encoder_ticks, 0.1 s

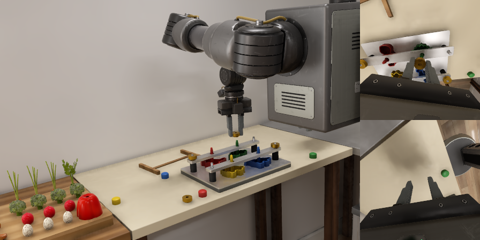R joints 98 42 -118 128 -69 -8 99, 401 -280 932, 0 0 -100, -96 28 0, 40. L joints 98 -3 -111 92 -69 8 -16, 478 -5 953, 0 1 -100, -36 -93 -1, 27. Torso joints 791. Base. Camera -558 850 1347, 83 -50 -24, -53 -84 -8
3168,2529,708,3508,1268,1954,3180,40,3167,2015,785,3095,1266,2137,1860,27,791,0,0,2048

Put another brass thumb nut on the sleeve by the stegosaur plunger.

3169,2527,709,3509,1268,1954,3182,40,3155,1935,803,3010,1251,2148,1975,18,791,0,0,2048
